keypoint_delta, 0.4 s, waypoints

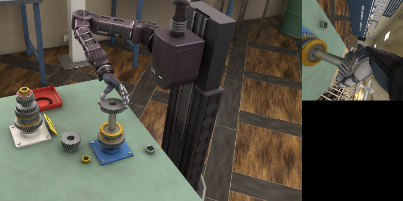R -68 758 1028, -12 51 -85, 99 0 -14, 81, tips 16 -9 103, 20 89 104, 5 87 107, -10 83 102, -23 82 89. Base. Camera 992, 6 58 81, 100 -10 0

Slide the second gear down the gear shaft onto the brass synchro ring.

R500505498512499498490498501t492531501i498476504m499477499r500500500l500501500 B500500500
